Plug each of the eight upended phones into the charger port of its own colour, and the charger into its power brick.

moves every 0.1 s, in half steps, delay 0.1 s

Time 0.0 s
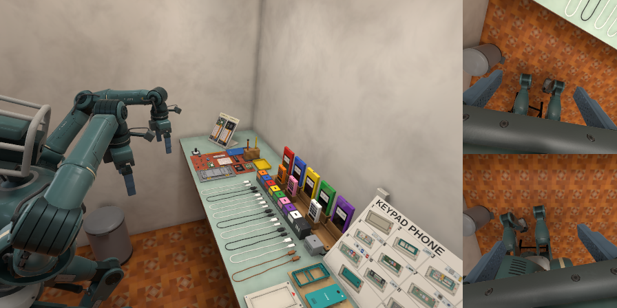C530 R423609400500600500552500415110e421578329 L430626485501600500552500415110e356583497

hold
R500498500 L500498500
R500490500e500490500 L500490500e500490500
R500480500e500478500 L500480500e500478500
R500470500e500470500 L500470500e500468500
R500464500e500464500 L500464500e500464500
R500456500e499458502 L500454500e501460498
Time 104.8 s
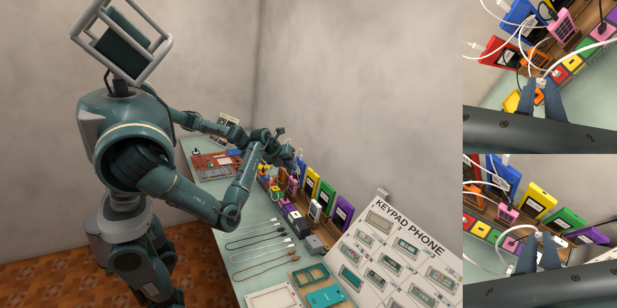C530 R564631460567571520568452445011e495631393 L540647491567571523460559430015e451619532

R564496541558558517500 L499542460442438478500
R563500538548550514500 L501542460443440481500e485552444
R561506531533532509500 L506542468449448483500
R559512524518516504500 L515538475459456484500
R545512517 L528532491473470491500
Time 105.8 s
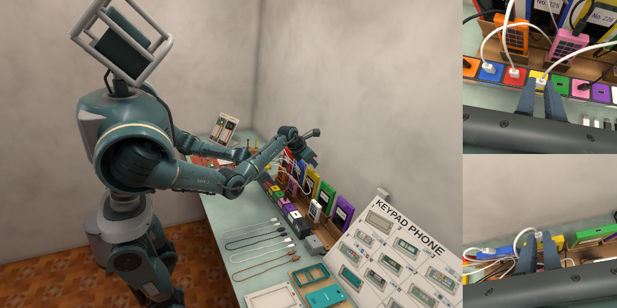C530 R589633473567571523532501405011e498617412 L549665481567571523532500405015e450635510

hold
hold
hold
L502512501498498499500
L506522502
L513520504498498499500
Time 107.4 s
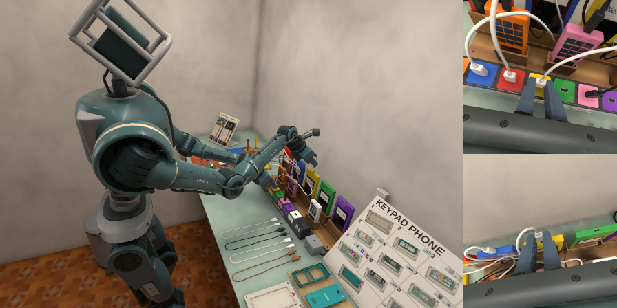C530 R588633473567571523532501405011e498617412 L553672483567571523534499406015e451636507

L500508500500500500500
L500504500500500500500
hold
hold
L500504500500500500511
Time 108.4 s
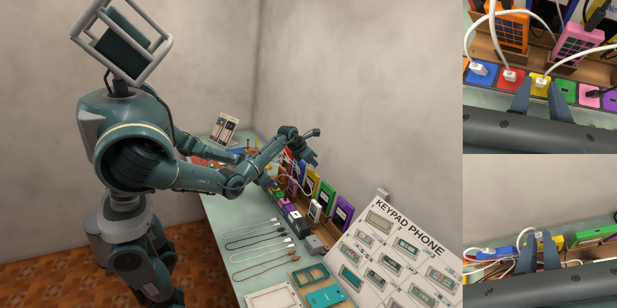C530 R589633473567571523532501405011e498617412 L553672482567570523533499406026e450636508

L479472493
L470460490
L468458489
L473466491
L485480495
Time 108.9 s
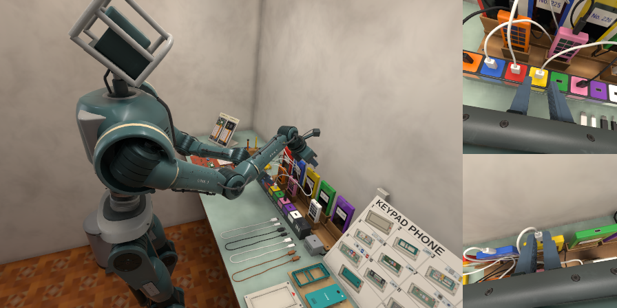C530 R589633473567571523532501405011e498617412 L545663480567570523533498406026e447637510

hold
hold
L500500500
hold
R494502498503500499500
R487508494504500499500
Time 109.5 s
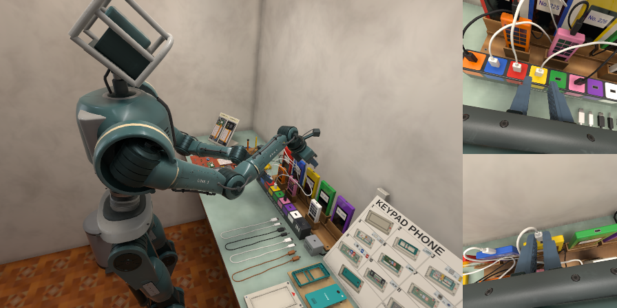C530 R589633473567571523532501405011e498617412 L545662480567571523533499406026e447637510

R487516494
R496520499
R509518505
R519510506
R517500506
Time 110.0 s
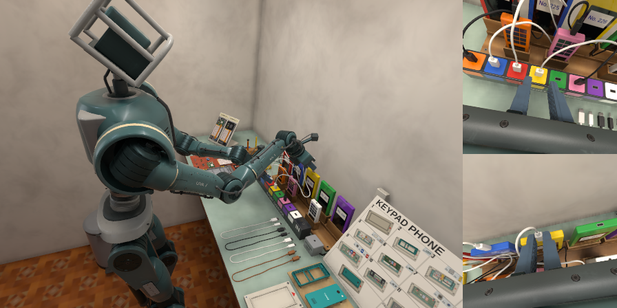C530 R589637473567570524532502405011e497619411 L545662480567571523533499406026e447637510

R504498501
R498498499
R496504499
R498508499
R498512499499500502500
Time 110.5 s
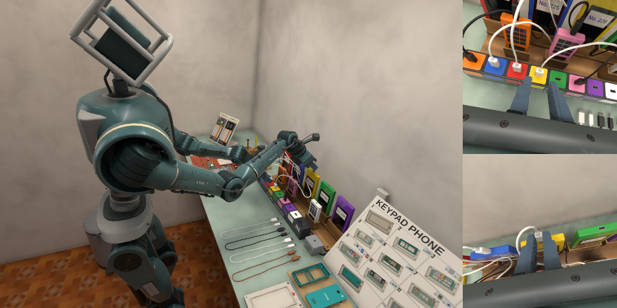C530 R589638473567570524532502405011e497619411 L545662480567571523533499406026e447637510

R499516497499500504500
R497520497498500506500
R497520497
hold
R499518497
hold
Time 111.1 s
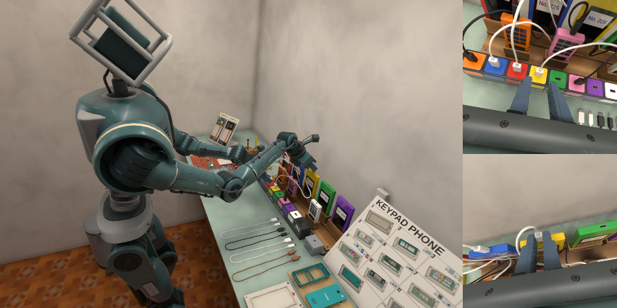C530 R589639473567570524532502405011e497619411 L544661480567570523533499406026e447637510

hold
R499522497498502506500
R499526497
R497528497497500508500
R496532494497500509500
R496540494496502511500
R496542494
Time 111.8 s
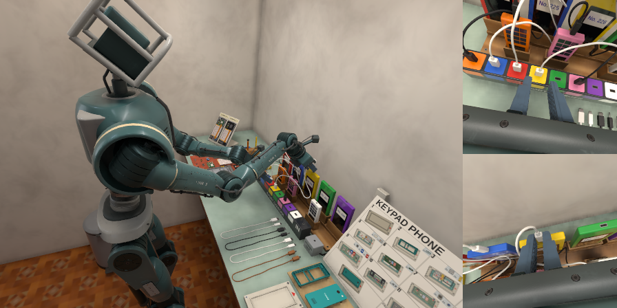C530 R589639473567570524532503405011e497619411 L544661480567570523533499406026e447637510

R497526497497500508500
R500508500499498502500
R502504501500500500500
R502502501
hold
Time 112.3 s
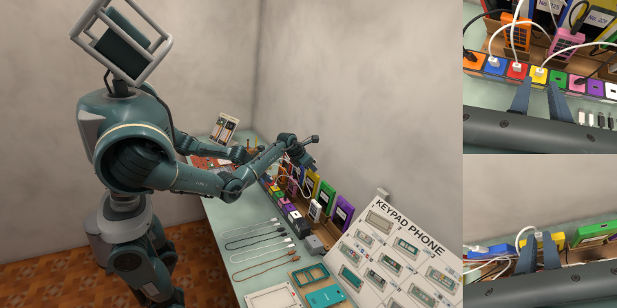C530 R589639473567570524532502405011e497620411 L545662480567571523533499406026e447637510

hold
R500502500500500500515
hold
hold
hold
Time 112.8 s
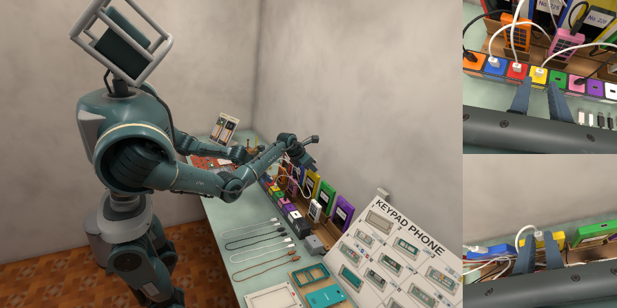C530 R589640473567570524532502405020e497620411 L545662480567571523533499406026e447637510

R498498499 L498498499
R492492497 L491488503
R487482496 L478474509
R476468490e497512489 L460456525e481494538
R464458482 L446444541
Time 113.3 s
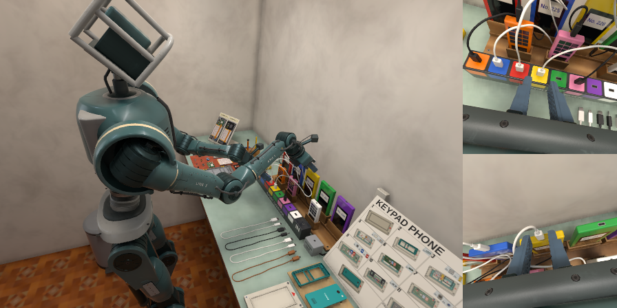C530 R587637472567570524532502405026e496622410 L541657481567571522533498406026e445636515

R458466461 L442452567
R458482437 L441470588
R460502413499500502500 L445482602
R461518396 L446488604502502501500
R462526386 L445490606e417458578
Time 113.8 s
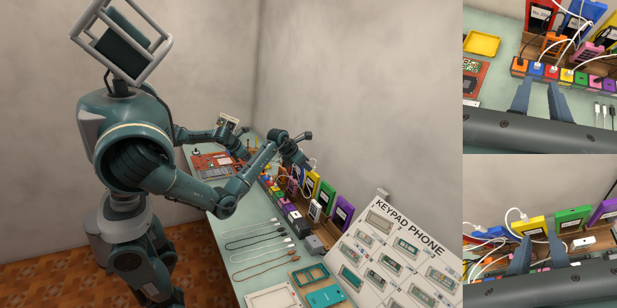C530 R577631459567570525532503405026e491631401 L527648500567570522533498406026e432634530

R461526384498500499500 L445488606
R461526384 L448488605
R460528385497500501500 L451490595
R461528384 L464492570
R463526384498500499500 L477496543
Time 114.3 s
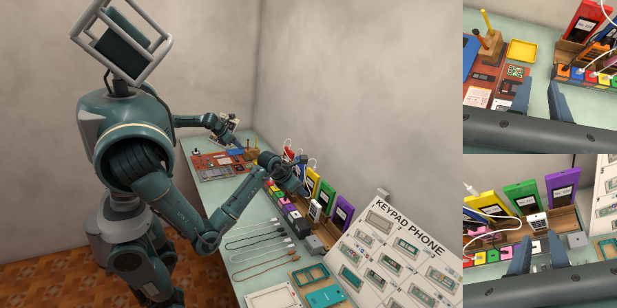C530 R565639425567570524532502405026e476646374 L511645531567571522532499405026e405617550

R463524389 L491498520502500501500
R465522397497502501500 L497500508
R473518423497502501500
R484512453498500499500
R493506477
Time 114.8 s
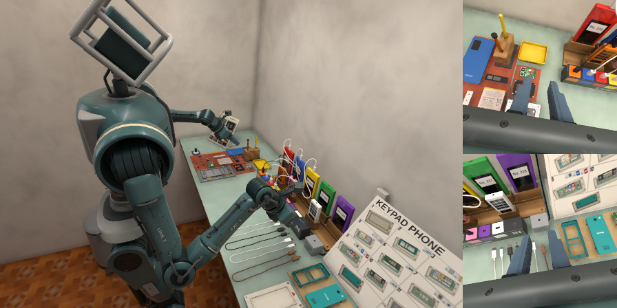C530 R556645399567571523532500405026e463648357 L509645535567570523532500405026e403615551

hold
hold
hold
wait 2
B501497500
B502492500
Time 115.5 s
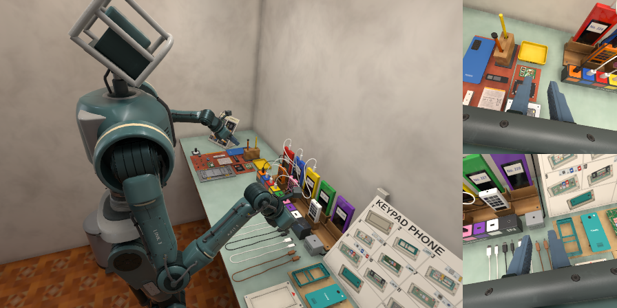C530 R555645397567571522532500405026e462648356 L509645535567571523532500405026e404615550

B503486500
B504480500
B506475500
B507471500
B507468500
